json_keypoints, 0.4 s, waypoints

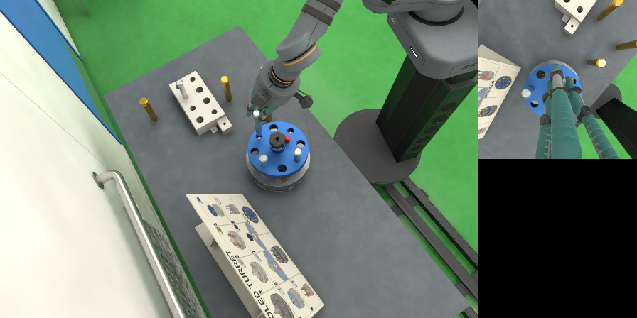R 635 140 271, 32 -17 -93, 5 -98 19, 23. Base. Camera 729 670 1122, -1 -43 -90, -96 25 -11
{"arm": {"points": [596.1, 160.5, 382.5, 633.6, 161.5, 266.5, 635.8, 119.2, 274.8]}, "base": [0.0, 0.0, 0.000]}

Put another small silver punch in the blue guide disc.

{"arm": {"points": [595.9, 159.3, 355.5, 634.7, 155.7, 240.7, 636.4, 122.7, 247.3]}, "base": [0.0, 0.2, 0.000]}
